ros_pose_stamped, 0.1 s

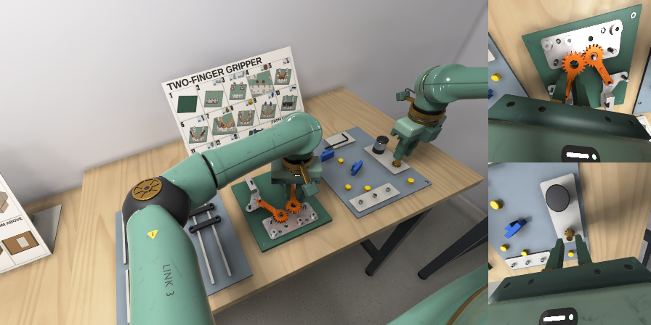R 441 -371 59, 1 0 -100, -1 -100 0, 23. L 463 -32 49, 1 0 -100, 44 90 1, 13. Base. Camera 161 178 556, 67 -20 -72, -39 -92 -10
right_pose: {position: {x: 0.4411, y: -0.3706, z: 0.0591}, orientation: {x: -1.000, y: 0.006, z: -0.003, w: 0.001}}
right_gripper: {position: 0.0226}
left_pose: {position: {x: 0.4634, y: -0.0320, z: 0.0494}, orientation: {x: 0.225, y: 0.974, z: 0.003, w: 0.006}}
left_gripper: {position: 0.0127}
base: {forward: 0.0000, left: 0.0000, turn_left: 0.000}

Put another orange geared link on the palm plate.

right_pose: {position: {x: 0.4411, y: -0.3705, z: 0.0591}, orientation: {x: -1.000, y: 0.006, z: -0.003, w: 0.001}}
left_pose: {position: {x: 0.4637, y: -0.0319, z: 0.0476}, orientation: {x: 0.225, y: 0.974, z: 0.001, w: 0.004}}
left_gripper: {position: 0.0000}
base: {forward: 0.0000, left: 0.0002, turn_left: 0.000}
